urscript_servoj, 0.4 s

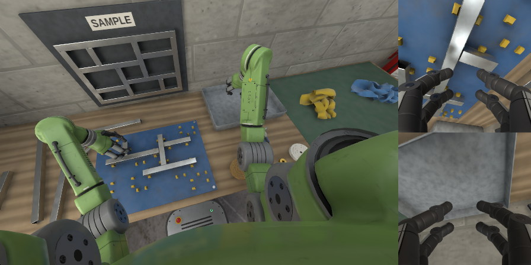R joints 15 -5 71 65 132 132 43, 585 -335 178, 44 -13 -89, 27 96 0, 35, tips 18 -25 146, 18 26 146, -18 25 146, -18 -25 146. L joints 21 -29 87 55 82 -145 -113, 466 243 77, 13 -35 -93, 93 36 0, 34, tips 18 25 147, 18 -25 147, -18 -25 147, -18 25 147. Torso joints 672. Base. Camera 99 -18 675, 50 -13 -85, -25 -97 0
servoj([0.2627, -0.0869, 1.2468, 1.1336, 2.2966, 2.2953, 0.7446]) # right
rq_move(185) # right
set_thumb([0.018, -0.025, 0.146]) # right
set_index([0.018, 0.026, 0.146]) # right
set_middle([-0.018, 0.025, 0.146]) # right
set_ring([-0.018, -0.025, 0.146]) # right
servoj([0.3663, -0.5084, 1.5241, 0.9564, 1.4233, -2.5275, -1.9712]) # left
rq_move(186) # left
set_thumb([0.018, 0.025, 0.147]) # left
set_index([0.018, -0.025, 0.147]) # left
set_middle([-0.018, -0.025, 0.147]) # left
set_ring([-0.018, 0.025, 0.147]) # left
set_torso([0.672])
set_base([0.000, 0.000, 0.0000])

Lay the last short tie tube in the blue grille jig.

servoj([0.2618, -0.0860, 1.2463, 1.1328, 2.2955, 2.2948, 0.7453]) # right
rq_move(186) # right
set_index([0.018, 0.025, 0.146]) # right
set_middle([-0.018, 0.026, 0.146]) # right
servoj([0.6386, -0.5369, 1.5364, 0.9772, 1.4135, -2.5249, -1.9840]) # left
rq_move(187) # left
set_base([0.000, 0.000, -0.0001])
